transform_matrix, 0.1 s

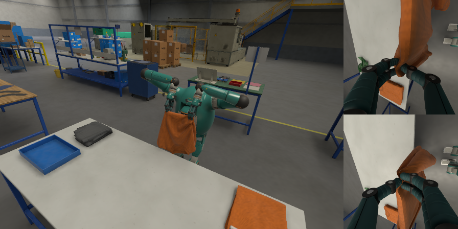R 376 -69 349, 42 1 -91, -91 -1 -42, 0, tips 0 -6 142, 12 7 144, -12 7 145. L 378 144 350, 43 0 -90, -90 -2 -43, 1, tips 0 8 142, 12 -11 145, -12 -9 145. Base. Camera 1376 554 909, -77 -45 -45, -52 85 5
right matrix: 0.015 -0.907 0.420 0.376 -1.000 -0.013 0.008 -0.069 -0.002 -0.420 -0.907 0.349; gripper: 0.000; thumb: 0.000 -0.006 0.142; index: 0.012 0.007 0.144; middle: -0.012 0.007 0.145
left matrix: 0.016 -0.904 0.428 0.378 -1.000 -0.019 -0.004 0.144 0.012 -0.428 -0.904 0.350; gripper: 0.001; thumb: 0.000 0.008 0.142; index: 0.012 -0.011 0.145; middle: -0.012 -0.009 0.145
base: 0.000 0.000 0.000

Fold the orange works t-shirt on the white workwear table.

right matrix: 0.023 -0.906 0.422 0.401 -1.000 -0.022 0.006 -0.068 0.004 -0.422 -0.906 0.339; thumb: 0.000 0.016 0.128; index: 0.012 -0.011 0.135; middle: -0.012 -0.012 0.135
left matrix: 0.017 -0.904 0.428 0.403 -1.000 -0.020 -0.004 0.144 0.012 -0.428 -0.904 0.340; gripper: 0.000; thumb: 0.000 -0.014 0.129; index: 0.012 0.010 0.135; middle: -0.012 0.010 0.136
